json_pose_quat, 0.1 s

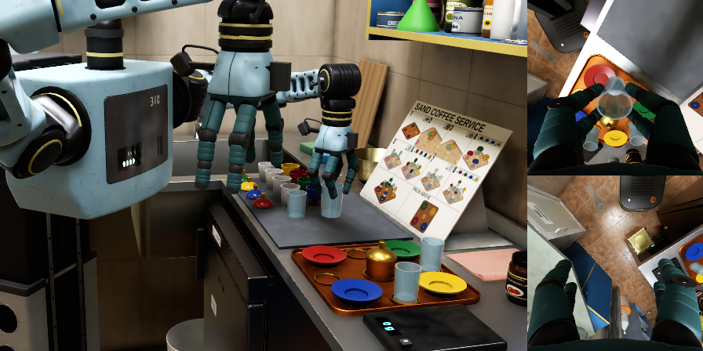R 423 -266 335, 0 0 -100, 0 100 0, 112, tips 19 -66 131, 19 66 131, -19 66 131, -19 -66 131. L 383 305 151, 0 0 -100, 33 94 0, 26, tips 19 20 130, 19 -22 131, -19 -22 131, -19 21 131. Base. Camera 709 -939 526, -35 90 -27, 93 37 3
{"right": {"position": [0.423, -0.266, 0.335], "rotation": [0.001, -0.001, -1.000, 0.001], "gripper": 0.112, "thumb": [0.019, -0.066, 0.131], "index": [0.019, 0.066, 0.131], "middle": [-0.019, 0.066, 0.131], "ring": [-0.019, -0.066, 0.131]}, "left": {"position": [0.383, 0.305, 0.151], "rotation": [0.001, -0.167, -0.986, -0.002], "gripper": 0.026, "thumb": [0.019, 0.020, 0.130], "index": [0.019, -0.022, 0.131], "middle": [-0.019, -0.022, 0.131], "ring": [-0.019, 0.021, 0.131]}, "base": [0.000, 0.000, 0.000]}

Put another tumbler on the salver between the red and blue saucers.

{"right": {"position": [0.423, -0.266, 0.334], "rotation": [0.002, -0.001, -1.000, 0.001]}, "left": {"position": [0.399, 0.240, 0.138], "rotation": [0.001, -0.201, -0.980, -0.001], "gripper": 0.011, "thumb": [0.019, 0.012, 0.128], "index": [0.019, -0.008, 0.127], "middle": [-0.019, -0.008, 0.127], "ring": [-0.019, 0.009, 0.127]}}
